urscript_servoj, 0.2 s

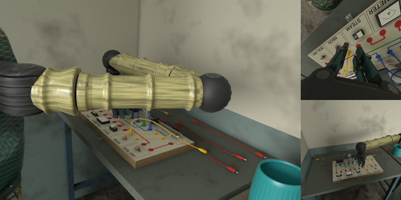R joints 90 68 92 136 -92 -99 154, 511 -294 128, 1 -15 -99, 100 7 0, 24. Torso joints 575. Base. Camera -461 -767 566, 89 31 -33, 34 -94 5
servoj([1.5700, 1.1895, 1.6087, 2.3800, -1.6076, -1.7345, 2.6860])
rq_move(201)
set_torso([0.575])
set_base([0.000, 0.000, 0.0000])

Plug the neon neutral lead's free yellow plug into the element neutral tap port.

servoj([1.5699, 1.1924, 1.6090, 2.3821, -1.6079, -1.7338, 2.6854])
set_base([0.000, 0.000, -0.0218])
